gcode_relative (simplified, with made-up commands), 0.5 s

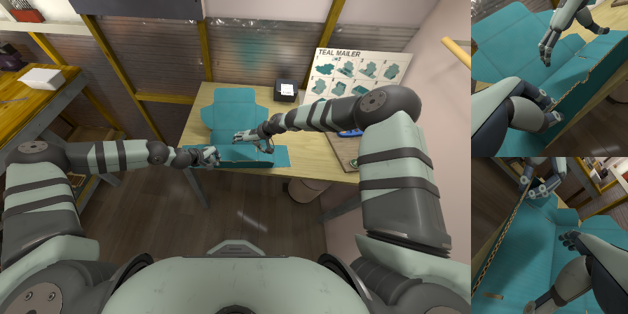R 547 -58 915, -2 -2 -100, 38 93 -3, 81, tips 13 -31 89, 18 110 89, 3 111 90, -11 111 88. L 477 71 912, -8 -40 -91, -97 25 -2, 0, tips 14 -32 104, 18 -43 105, 5 -41 105, -11 -37 102. Base. Head 0 58. Camera 125 0 1521, 53 0 -85, 0 -100 0

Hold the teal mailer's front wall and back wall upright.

T1 G91 G1 X9.1 Y-37.5 Z12.3 A-3.0 B1.6 C-18.8 S80.6
T2 G91 G1 X0.1 Y0.5 Z0.2
